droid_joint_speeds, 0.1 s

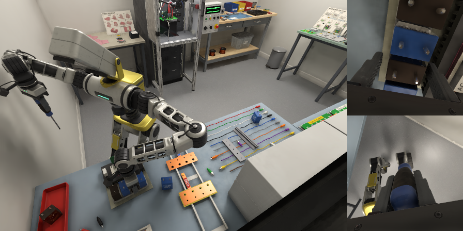R joints 132 51 -92 119 -51 103 -109, 300 -180 298, 0 0 -100, 3 -100 0, 29. L joints 106 76 -115 128 -93 81 17, 331 299 53, 0 0 -100, -56 -83 0, 72. Torso joints 391. Base. Camera 547 619 807, -64 -33 -69, -46 89 0

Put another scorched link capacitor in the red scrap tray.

[0.00, 0.00, 0.00, 0.00, 0.00, 0.00, 0.00, 1.00, 0.00, 0.01, 0.01, -0.03, 0.06, 0.00, -0.05, 0.35, 0.000, 0.000, 0.000, 0.00]
